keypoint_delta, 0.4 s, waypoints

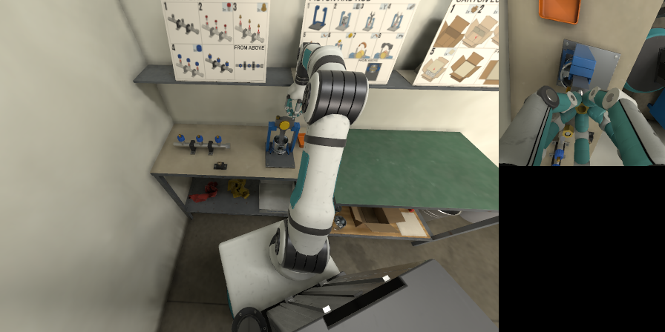R 219 491 698, 0 100 -2, -67 -2 -74, 13, tips 0 -14 146, 13 -4 146, 9 12 146, -9 12 146, -14 -5 146. Base. Camera 771, 0 80 61, 100 0 0

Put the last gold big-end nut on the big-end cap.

R501501502491499494509500514t500506496i488504493m493491494r506489493l512506492 B500500500
